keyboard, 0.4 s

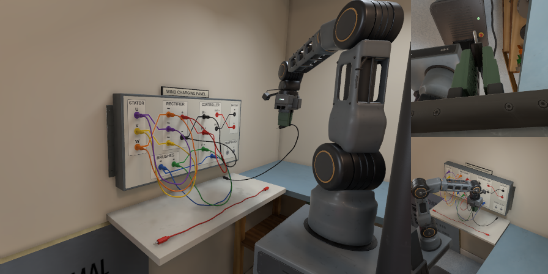R 303 63 860, -3 100 4, 68 -1 74, 12. Base. Camera 378, 0 15 99, 100 -3 0

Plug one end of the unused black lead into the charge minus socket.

> d1 r3 x12
